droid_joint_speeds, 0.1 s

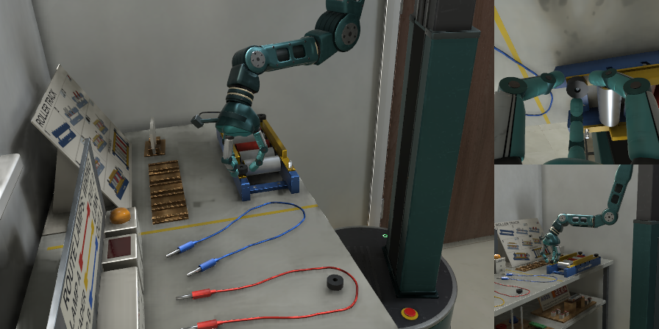R joints -37 8 83 22 -57 145, 385 276 74, 1 0 -100, -40 -92 0, 38, tips 0 -27 151, 23 13 152, -24 14 152. Torso joints 749. Base. Camera 277 1278 603, 8 -88 -46, -100 -7 -5

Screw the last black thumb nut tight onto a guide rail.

[0.00, 0.00, 0.00, 0.00, 0.00, 0.00, 0.71, 0.000, -0.011, 0.007, 0.000, 0.000, 0.000, 0.000, 0.000, 0.000, 0.000, 0.000, 0.000, 0.00]
